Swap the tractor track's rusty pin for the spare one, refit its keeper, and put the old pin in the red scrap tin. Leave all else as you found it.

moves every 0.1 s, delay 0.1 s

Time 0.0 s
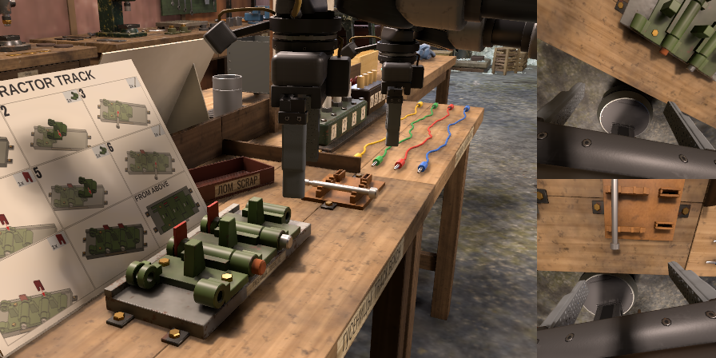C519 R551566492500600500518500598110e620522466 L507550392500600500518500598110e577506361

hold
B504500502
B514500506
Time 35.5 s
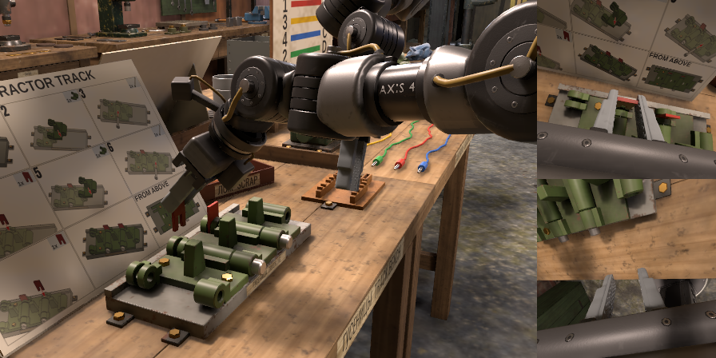C519 R527572445484594468541535584032e560502523 L466573428440574529544500590025e551519356

R512496511
R505499504
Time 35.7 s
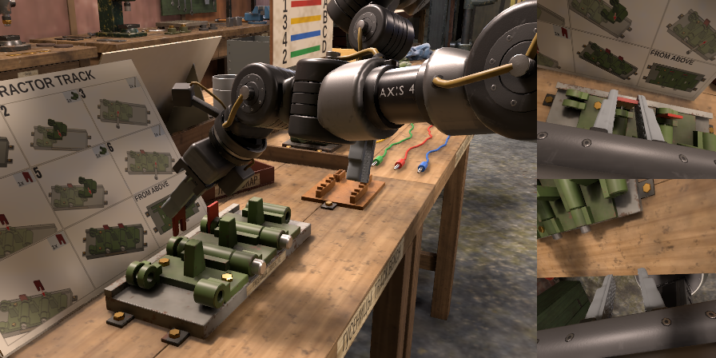C519 R531571448484594468541535584032e564500528 L466574428440574530544500590025e551519356

hold
hold
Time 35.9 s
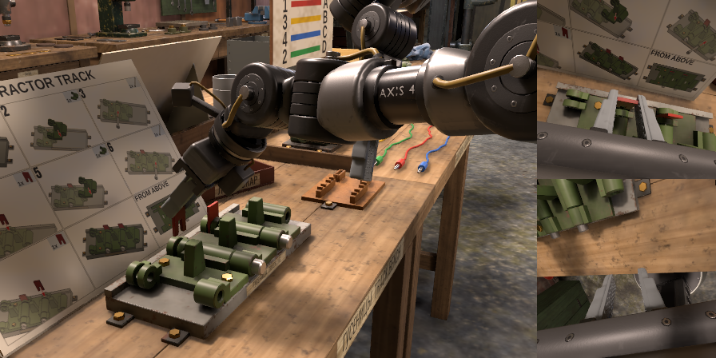C519 R531571449484594468541535584032e565499530 L466574428440574530544500590025e551519356

hold
L501503500
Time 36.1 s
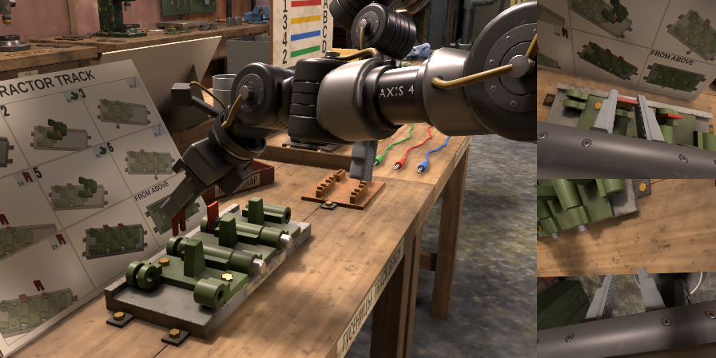C519 R531571449485594468541535584032e565499530 L466574428440574530544500590025e551519356

L501507500
L501510500
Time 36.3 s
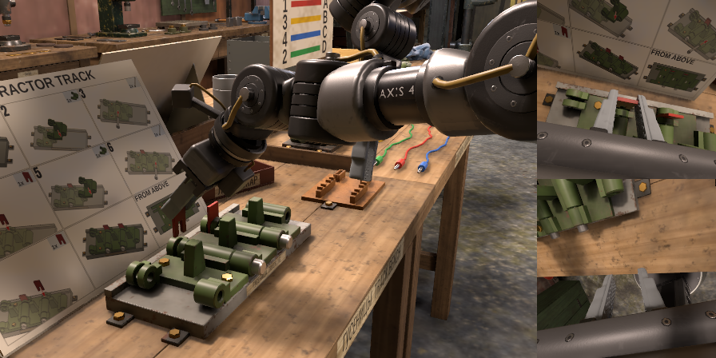C519 R531571449485594468541535584032e565499529 L466575428440574530544500590025e551519356

L501511500
L500515500
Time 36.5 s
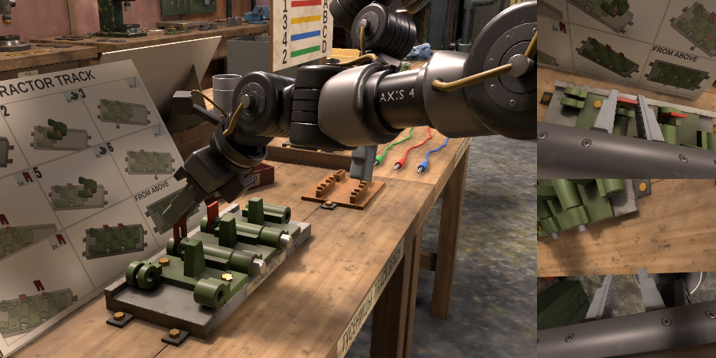C519 R531571449485594468541535584032e565499529 L466577428440574530544500590025e551519357

L500517500
L500515500
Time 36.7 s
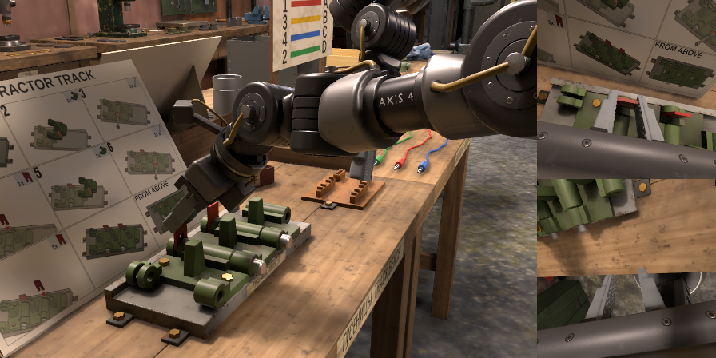C519 R531571449485594468541535584032e565499529 L466580428440574530544500590025e551518358

L501511500e495497501
hold
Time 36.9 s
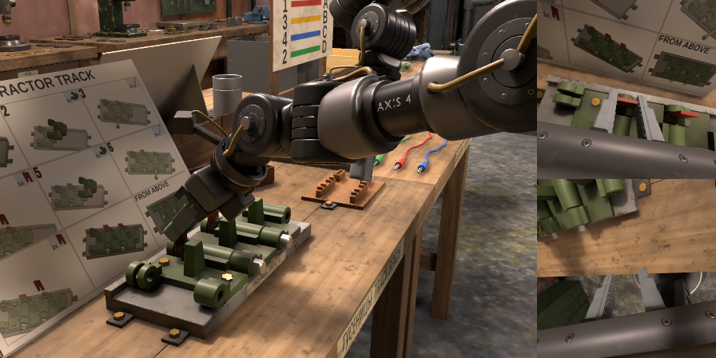C519 R531571449485594468541535584032e565499529 L466583428440574530544500590025e551518359

hold
L500501499
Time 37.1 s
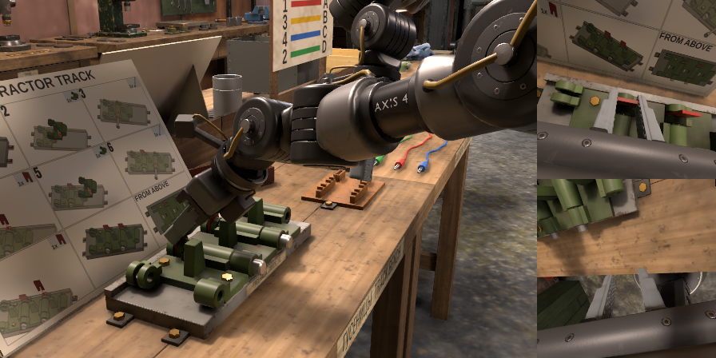C519 R531571449485594468541535584032e565499529 L466584428440574530544500590025e550517359

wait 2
L500501499500500500521
hold
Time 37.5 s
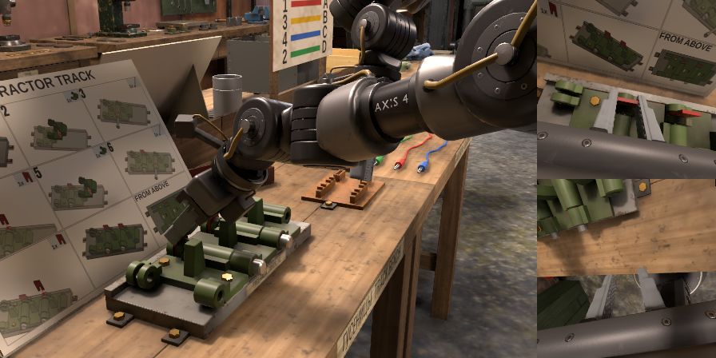C519 R531571449485594468541535584032e565499529 L466584428440574530544500590025e550517359

hold
hold
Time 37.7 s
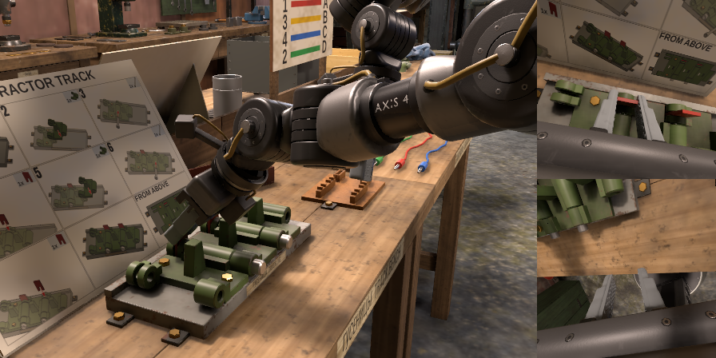C519 R531571449485594468541535584032e565499529 L466584428440574530544500590027e550518359

hold
hold
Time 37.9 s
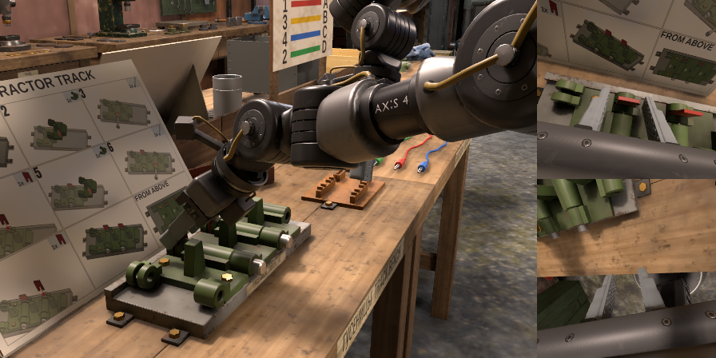C519 R531571449485594468541535584032e565499529 L466584428440574530544500590046e550518359

L503496499
L508490496
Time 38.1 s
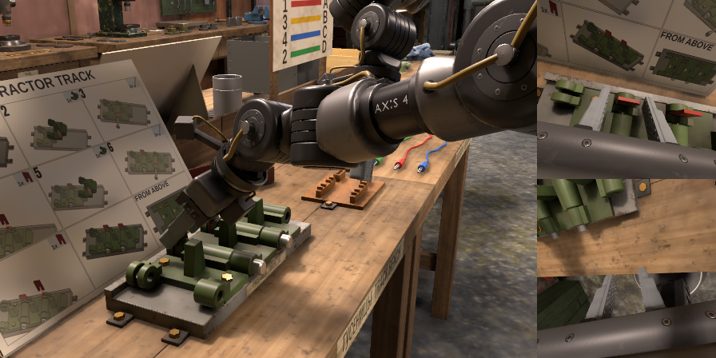C519 R531571449485594468541535584032e565499529 L466584428440574530544500590046e550518359

L512480489
L515468479
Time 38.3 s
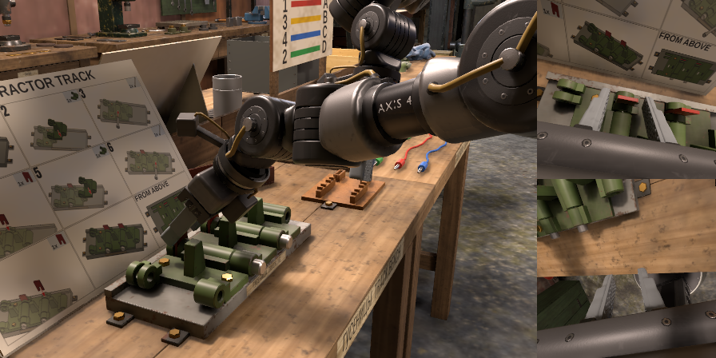C519 R531571449485594468541535584032e565499529 L467582427440574530544500590046e551519357

L511461469
L505460462
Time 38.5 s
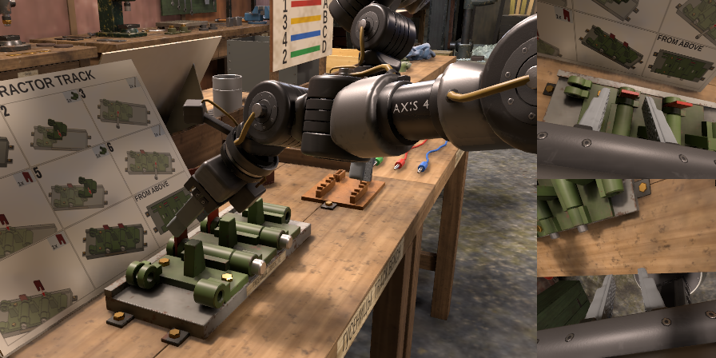C519 R531571449485594468541535584032e565499529 L470576424440574530544500590046e554521351

L499466464
L496476473
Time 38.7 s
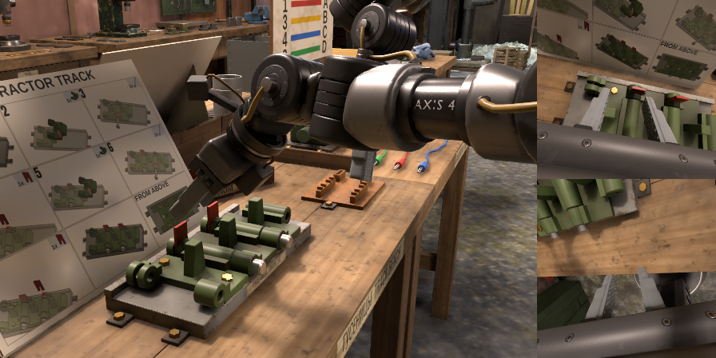C519 R531571449485594468541535584032e565499529 L472568416440574530544500590046e557523342

L497486484
L499493494
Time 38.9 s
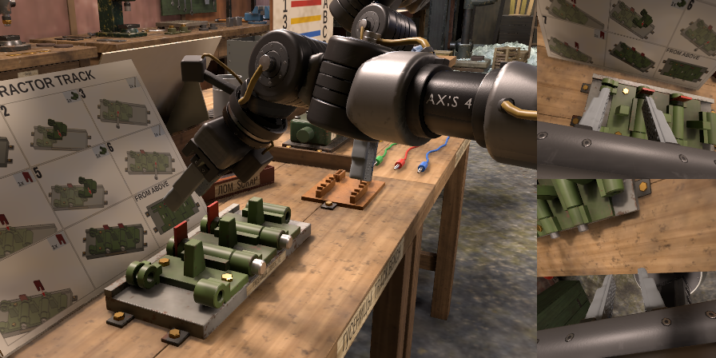C519 R531571449485594468541535584032e565499529 L471563410440574530544500590046e558524338

L500498498
hold
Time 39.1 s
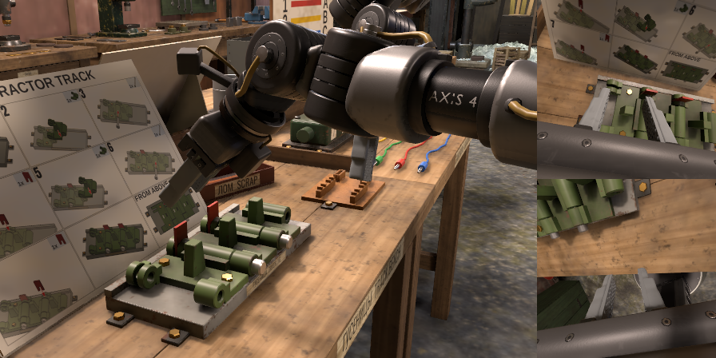C519 R531571449485594468541535584032e565499529 L471561409440574530544500590046e558524337

hold
hold
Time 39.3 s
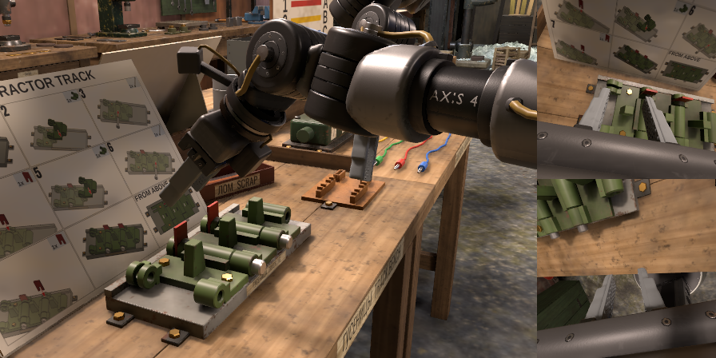C519 R531571449485594468541535584032e565499529 L471561409440574530544500590046e558524337

hold
hold
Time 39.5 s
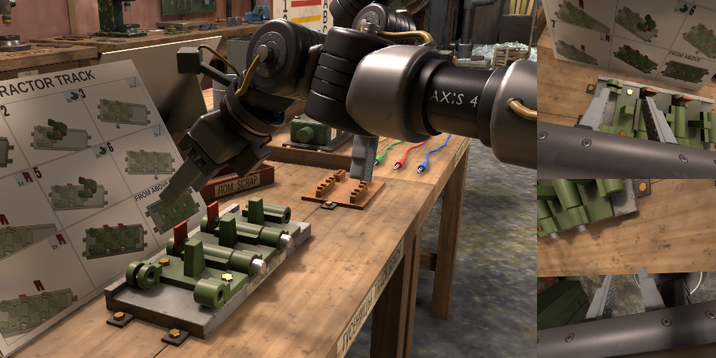C519 R531571449485594468541535584032e565499529 L471561409440574530544500590046e558524337

hold
hold
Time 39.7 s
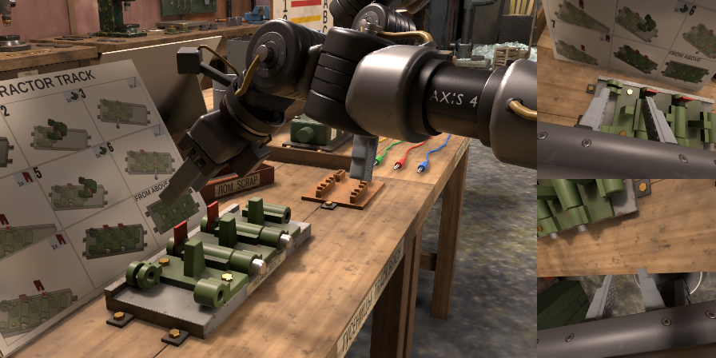C519 R531571449485594468541535584032e565499529 L471561409440574530544500590046e558524337

hold
hold
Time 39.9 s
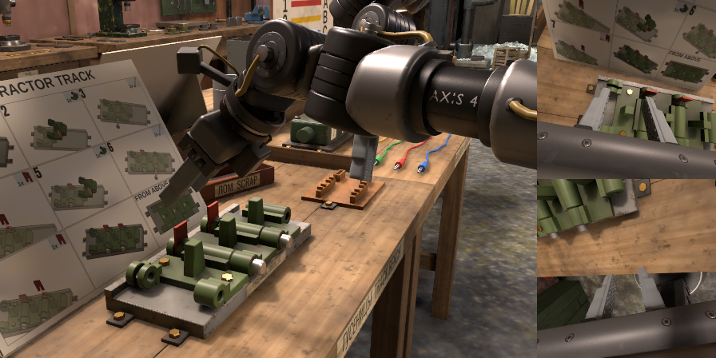C519 R531571449485594468541535584032e565499529 L471561409440574530544500590046e558524337

done
